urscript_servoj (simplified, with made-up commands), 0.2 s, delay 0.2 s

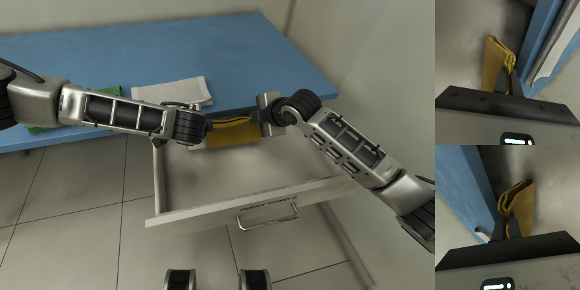R joints 34 29 -44 99 30 -64 -60, 551 -110 798, 61 28 -74, -73 -16 -67, 8. L joints 81 23 -111 103 30 -72 20, 512 58 797, 68 1 -74, 73 16 67, 7. Torso joints 357. Base. Head 0 52. Camera 115 0 1223, 62 0 -79, 0 -100 0
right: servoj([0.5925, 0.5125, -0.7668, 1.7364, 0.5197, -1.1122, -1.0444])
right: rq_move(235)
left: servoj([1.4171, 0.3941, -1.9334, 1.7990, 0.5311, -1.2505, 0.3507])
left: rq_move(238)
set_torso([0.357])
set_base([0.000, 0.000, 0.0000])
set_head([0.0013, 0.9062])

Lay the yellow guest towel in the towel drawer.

right: servoj([0.5775, 0.5002, -0.7803, 1.6813, 0.5132, -1.0647, -1.0576])
right: rq_move(240)
left: servoj([1.3753, 0.3868, -1.9413, 1.7516, 0.5056, -1.2098, 0.3531])
left: rq_move(244)
set_base([0.000, 0.000, -0.0003])
